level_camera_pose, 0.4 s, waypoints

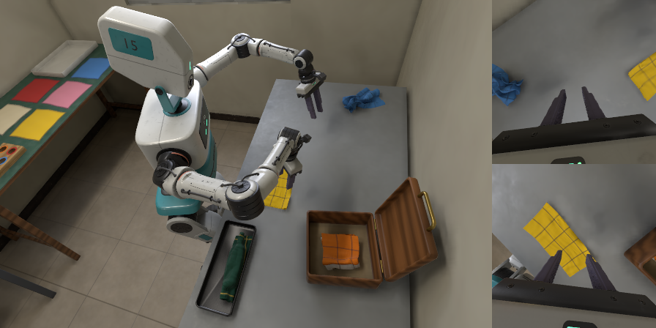R 15 954 671, -9 99 8, 43 11 -89, 60. L 187 923 1001, 21 96 -18, -68 2 -74, 40. Base. Camera 1052, -11 77 62, 99 15 0
R504738418491599508543511411060 L547731500521596482432502426040 B500500500

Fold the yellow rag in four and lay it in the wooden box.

R502738422495600506518507402065 L561731516542590488462506408044
